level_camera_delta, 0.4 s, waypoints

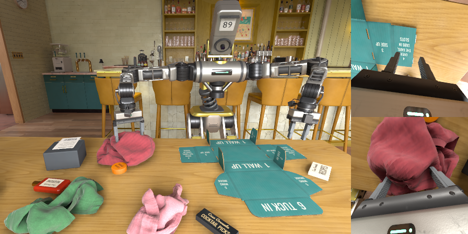R -206 325 786, 0 100 0, -89 0 -46, 102. L 549 328 794, -10 99 1, 99 10 -9, 50. Base. Camera 402, 0 28 96, 100 0 0

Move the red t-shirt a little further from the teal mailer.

R500500500499500500480 L500500500 B500500500
